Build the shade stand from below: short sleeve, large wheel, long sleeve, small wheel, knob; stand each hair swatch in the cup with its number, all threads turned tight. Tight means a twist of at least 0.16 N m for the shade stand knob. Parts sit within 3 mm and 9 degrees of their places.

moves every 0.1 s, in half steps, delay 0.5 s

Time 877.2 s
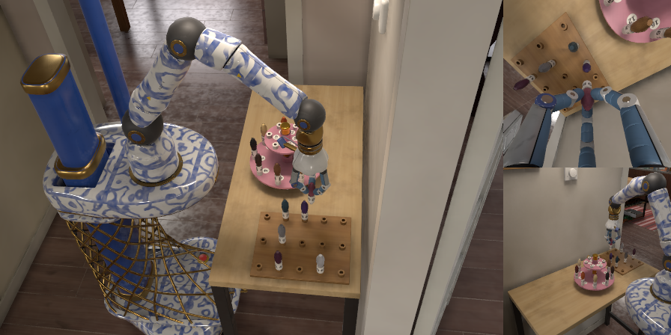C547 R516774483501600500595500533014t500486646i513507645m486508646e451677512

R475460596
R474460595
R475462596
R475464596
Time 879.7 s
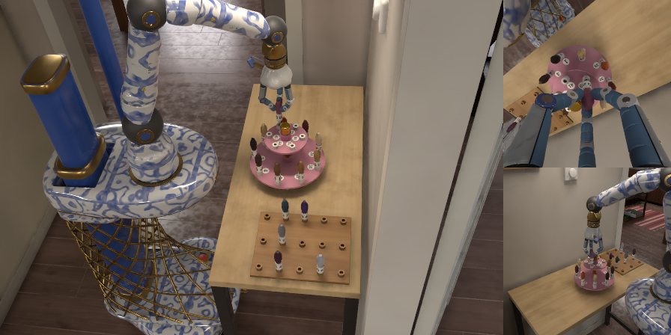C547 R499763550500600500595500533014t500486646i513508646m486508646e428666529

Ri501501500m499501500
Rt500498500i502501500m499501500
Rt500498500i502501500m498501500
Rt500497500i503502500m497502500
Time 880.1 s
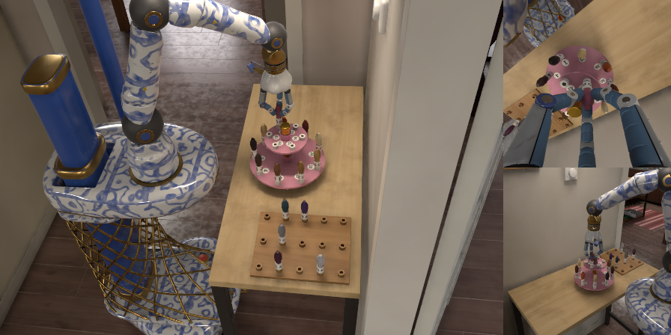C547 R498767549500600500595500533014t500486646i513508646m486508646e429667529

Rt500497500m498501500
Rt500497500i502501500
R500492500m499501500
R500480500
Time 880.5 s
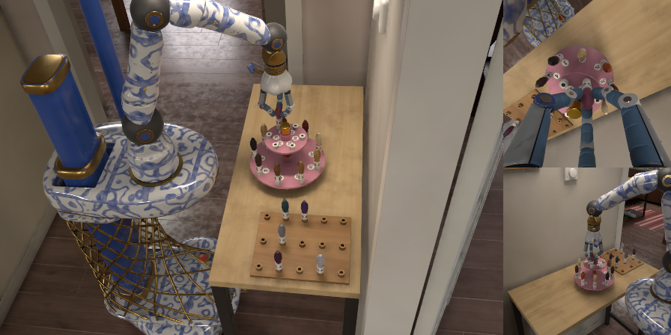C547 R498767550500600500595500533018t500483646i515509646m485509647e430667529

R501462493500498500500t500499500i501500500
R503446481
R506448457500498500500
R506466430500496500500
